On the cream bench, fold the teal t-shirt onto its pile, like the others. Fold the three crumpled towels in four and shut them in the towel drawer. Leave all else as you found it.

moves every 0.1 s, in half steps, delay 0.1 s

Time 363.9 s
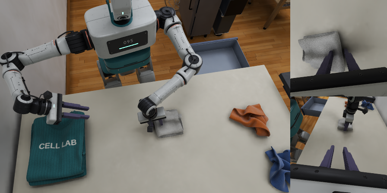C562 R431721345575564513517500401032e340693398 L513765346520598504403520484041e553697396

L500506500
hold
L502504502500500500497
L504506501
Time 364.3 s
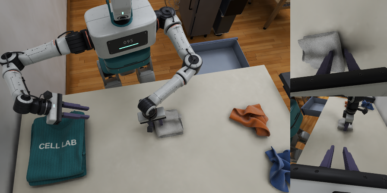C562 R431721345575564513517500401032e340693398 L513765346520598504403521484041e553697396

L504506501500500500493
L504504501
L506504501500500500489
hold
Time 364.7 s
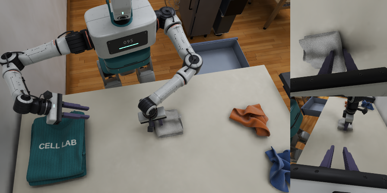C562 R431721345575564513517500401032e340693398 L514765346521598504404521484030e553697396

L504506499500500502496
L504506501
L504506501500500502495
L504506501
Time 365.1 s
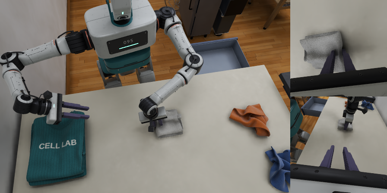C562 R431721345575564513517500401032e340693398 L515765346520598504403521484023e554697396

L504506501500500500494
hold
L504508501500500500493
L506508501
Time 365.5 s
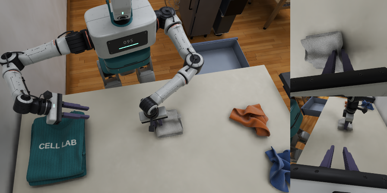C562 R431721345575564513517500401032e340693398 L515765346520598503403521484017e555697397

L506508501502500500492
L506506501
L505508503502500500493
L505508503
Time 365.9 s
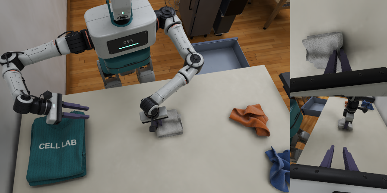C562 R431721345575564513517500401032e340693398 L516764346521598504404521484011e555696397

L503510504500500502495
L503510504500500502495
L503508504502500502495
L501508504502500500500
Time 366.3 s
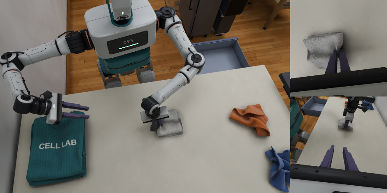C562 R431721345575564513517500401032e340693398 L517764346520598504403520484010e556696397

hold
hold
L500508502
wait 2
L503494504
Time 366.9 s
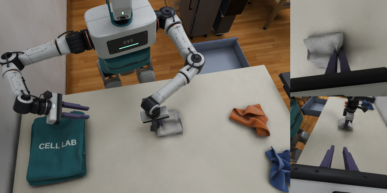C562 R431721345575564513517500401032e340693398 L517764346520598504404521483010e556696397

L505478503502500498500
L509460502501500496500
L511444504501500496500e500458502
L517438505e509446506
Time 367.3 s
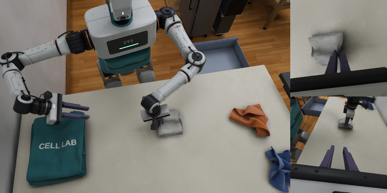C562 R431721345575564513517500401032e340693398 L518756347522597504404523484010e556691397

L522438506500500502500e517442511
L528440509499500506500e528448519
L535440509500500508500e536458525
L539444512500500508500
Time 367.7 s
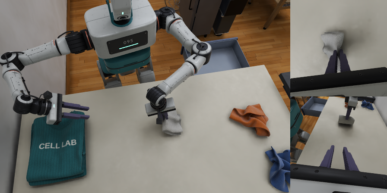C562 R431721345575564513517500401032e340693398 L525742348518598504403519484010e563680401

L543446512499500506500
L544454514499500506500e537468533
L544460518499500506500e538466537
L546464523499500506500e540478539
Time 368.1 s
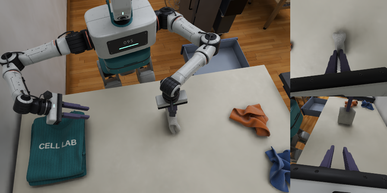C562 R431721345576564513517500401032e340693398 L534732352513599502402513483010e571673409

L546468527499500506500
L550470533501500506500
L550472537501500506500
L548476537499500506500
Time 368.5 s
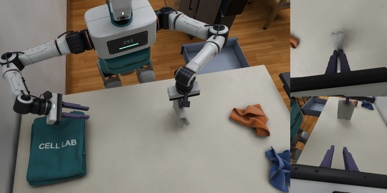C562 R431721345576564513517500401032e340693398 L545725359509600502402509483010e581671418

L546482536499500504500e537490550
L537488531501500504500e525482542
L525492523501500504500e519488533
L515496511
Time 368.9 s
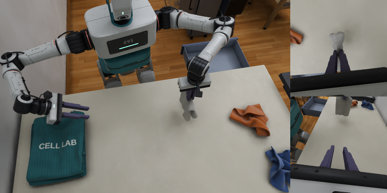C562 R431721345575564513517500401032e340693398 L554722366505600501402505483010e588669428

hold
hold
hold
hold
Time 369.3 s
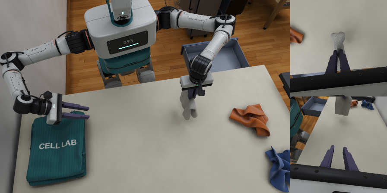C562 R431721345575564513517500401032e340693398 L554722366505600502402506483010e588669428

hold
hold
hold
hold
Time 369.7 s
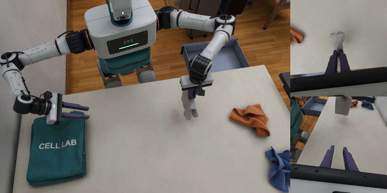C562 R431721345575564513517500401032e340693398 L554722366505600501402506483010e588669428

hold
hold
hold
hold
